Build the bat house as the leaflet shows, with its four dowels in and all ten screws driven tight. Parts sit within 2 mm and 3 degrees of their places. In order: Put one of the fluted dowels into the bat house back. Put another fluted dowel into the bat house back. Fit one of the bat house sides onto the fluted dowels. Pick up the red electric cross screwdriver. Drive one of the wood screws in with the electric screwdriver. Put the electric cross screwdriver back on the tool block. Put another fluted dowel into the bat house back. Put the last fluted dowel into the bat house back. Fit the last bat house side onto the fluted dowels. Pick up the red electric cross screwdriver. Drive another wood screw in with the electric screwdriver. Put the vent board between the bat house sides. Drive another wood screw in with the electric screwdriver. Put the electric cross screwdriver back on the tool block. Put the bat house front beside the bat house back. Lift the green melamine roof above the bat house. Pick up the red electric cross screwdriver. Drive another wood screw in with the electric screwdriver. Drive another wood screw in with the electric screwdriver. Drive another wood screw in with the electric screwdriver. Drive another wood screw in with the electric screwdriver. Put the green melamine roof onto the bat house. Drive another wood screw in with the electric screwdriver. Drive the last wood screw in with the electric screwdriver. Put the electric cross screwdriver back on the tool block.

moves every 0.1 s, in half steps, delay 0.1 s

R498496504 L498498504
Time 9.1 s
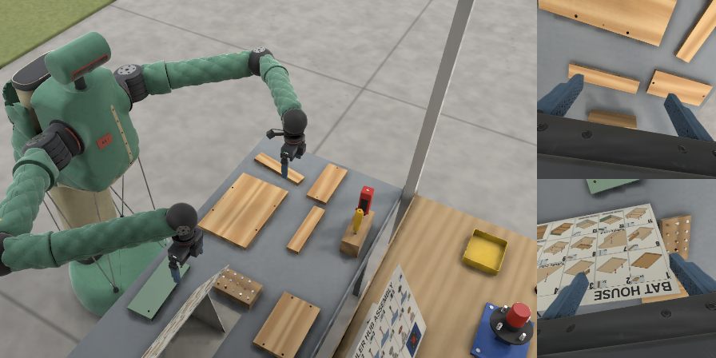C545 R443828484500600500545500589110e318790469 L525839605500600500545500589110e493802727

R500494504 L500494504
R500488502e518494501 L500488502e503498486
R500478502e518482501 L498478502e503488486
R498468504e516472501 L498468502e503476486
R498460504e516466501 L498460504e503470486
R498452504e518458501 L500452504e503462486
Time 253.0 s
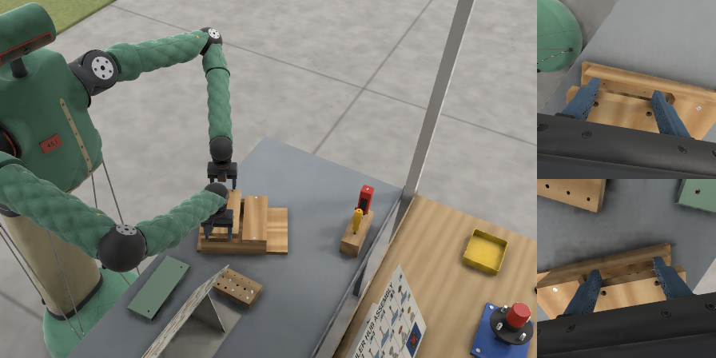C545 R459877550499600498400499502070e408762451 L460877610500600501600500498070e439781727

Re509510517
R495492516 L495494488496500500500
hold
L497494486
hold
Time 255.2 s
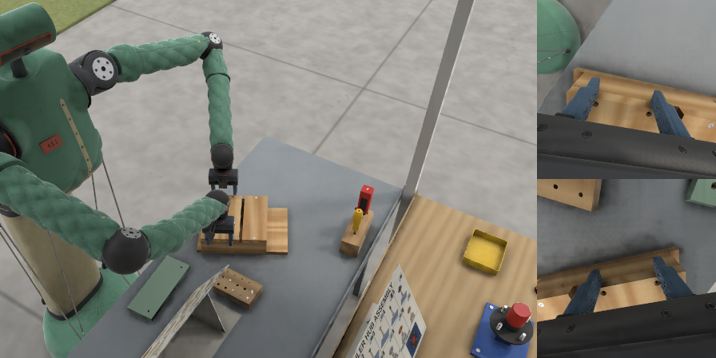C545 R460885550499600498400499502070e409767453 L461885610500600501600500498070e439785725

R495498514 L495498488
L497498486
hold
hold
R497498510 L496496492
R496498504 L496496496
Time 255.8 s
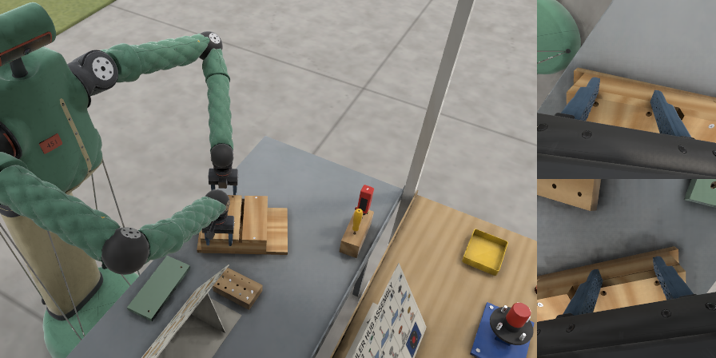C545 R459885550499600498400499502070e409767453 L461885610500600501600500498070e439785725

R496496498 L496496502498500500500
R496492492 L498492508
R497476490 L497476510
R496456492 L498456508
R498440496e500470496 L496440502
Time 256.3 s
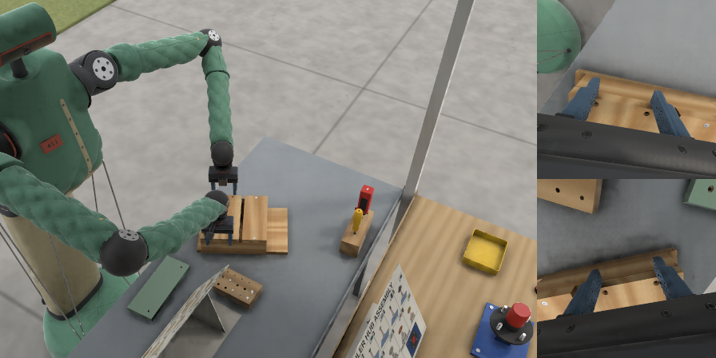C545 R459882549500600500400500502070e408766451 L461882612500600500600500498070e438782727

R498434498e502462498 L496434500
R498444500 L498444498e504478502
R496466500 L498466500
R498482500 L500482498
L498494500
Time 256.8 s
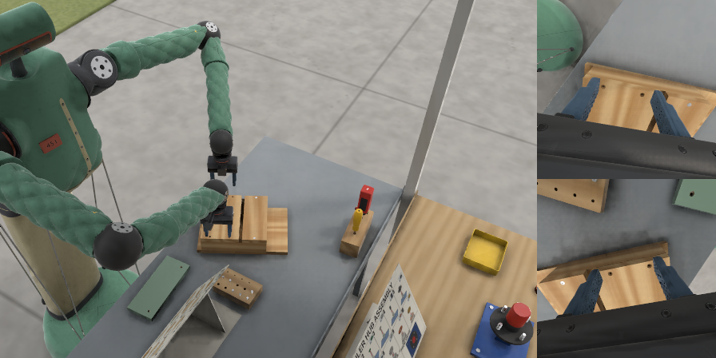C545 R459870549500600500400500502070e407757449 L460870612500600500600500498070e437775729

hold
L496496500
hold
hold
hold
R496498498
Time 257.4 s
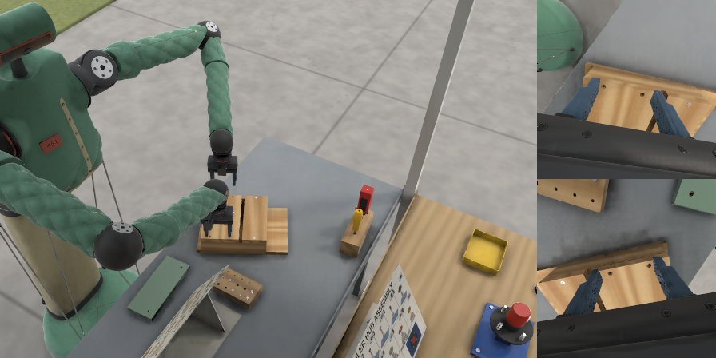C545 R459870549500600500400500502070e407757449 L460870612500600500600500498070e437775729

hold
R498498498
hold
hold
R490496495500490500540
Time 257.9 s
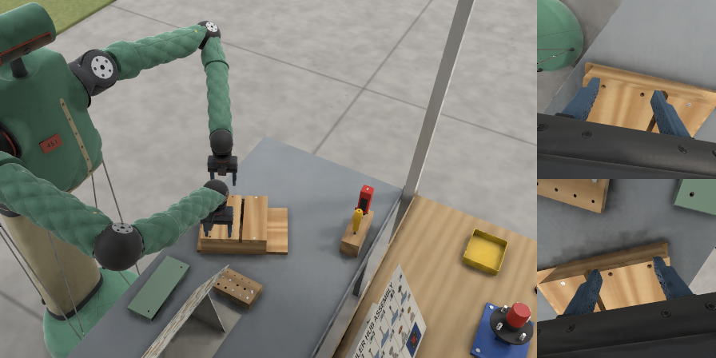C545 R459870549500600500400500502070e407757449 L461870612500600500600500498070e437775729

R481496489500478500500
R469498478500458500500
R459498474500444500500
R454498469500436500500
R452498469500432500500e483484475
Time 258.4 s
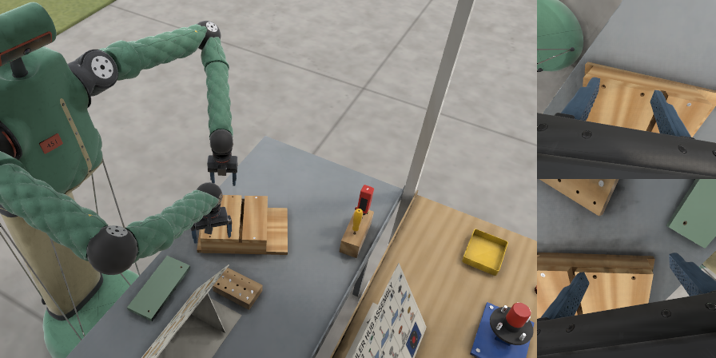C545 R453870544500600500405499469110e405755445 L460870612500600500600500498070e437775729

R454498469500432500500e485482479
R452498469500430500500e485484481
R452498469500432500500e483488479
R452498469500432500500e483484479
R454496469500432500500e485482483
